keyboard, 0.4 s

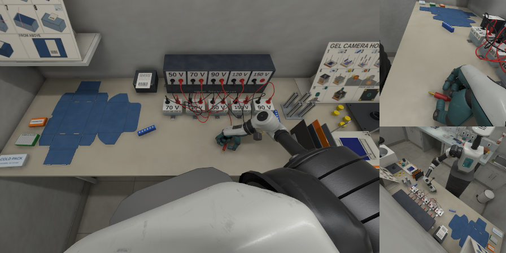R 165 705 285, -21 88 -42, -90 0 44, 10, tips 18 29 107, 18 65 108, 6 43 74, -10 40 66, -21 39 60. Base. Head -20 60. Camera 713, 0 87 49, 100 0 0

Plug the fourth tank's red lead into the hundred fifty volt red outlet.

> a1 f10 s2
